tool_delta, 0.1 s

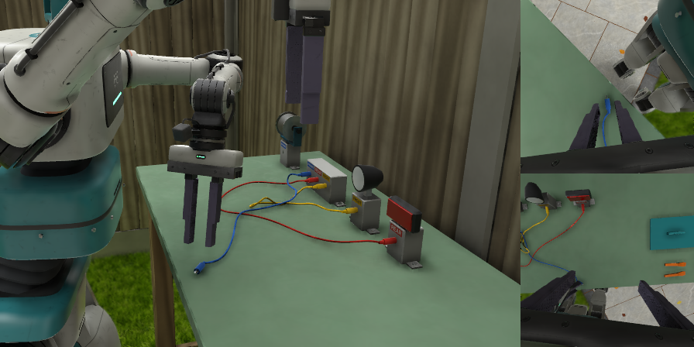R 63 169 815, 0 100 0, 11 0 -99, 128. L -106 444 926, -7 97 -22, -95 0 30, 31. Base. Camera 1350, 0 32 95, 100 -1 0

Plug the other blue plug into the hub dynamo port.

R500500500 L499500504500500500500 B500500500
